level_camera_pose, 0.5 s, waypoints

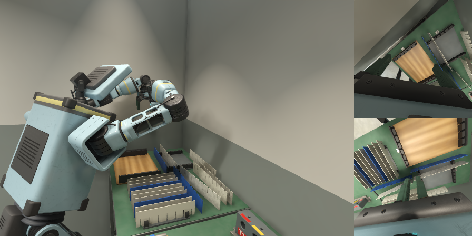R -120 266 1144, 0 100 -1, -23 1 97, 17. L -227 240 1462, -1 100 0, 86 0 -51, 110. Base. Camera 580, 1 20 98, 100 -3 0
R470567536500600499477501597017 L443560616499600500586500449110 B500500500

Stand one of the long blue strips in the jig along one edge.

R472585551500600499535501594017
